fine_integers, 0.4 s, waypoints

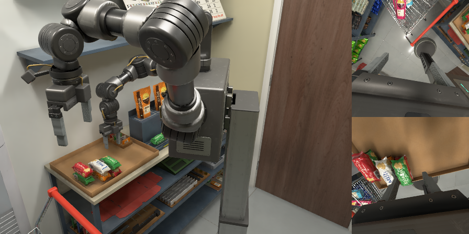R 518 -191 1012, 0 5 -100, -52 -85 -4, 62. L 297 448 1474, 0 0 -100, 0 -100 0, 110. Base. Camera -71 1017 1822, 19 -87 -45, -98 -21 0
51778,-19121,101161,-29748,8426,205,6157,29749,44831,147366,-31408,-11,23,11000,0,0,0

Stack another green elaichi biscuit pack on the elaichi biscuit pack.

54017,-15938,101449,-30509,7387,-3,6157,29611,44790,147409,-31418,-10,11,11000,-2,-3,-2
